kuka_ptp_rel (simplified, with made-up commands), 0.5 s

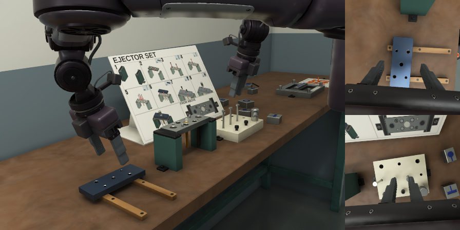R joints 112 59 -116 113 -69 -7 -34, 508 -266 133, 30 -1 -95, -7 -100 -1, 23. L joints 95 51 -106 85 -68 20 -145, 536 237 88, -1 -33 -94, -100 3 0, 75. Torso joints 749. Base. Camera -15 655 375, 63 -72 -29, -76 -65 -4

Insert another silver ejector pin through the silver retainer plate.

R: PTP_REL {A1 -4.04, A2 0.69, A3 -1.54, A4 -1.28, A5 3.25, A6 -3.88, A7 0.94}
L: PTP_REL {A1 0.02, A2 0.07, A3 0.02, A4 0.15, A5 0.00, A6 -0.06, A7 0.07}
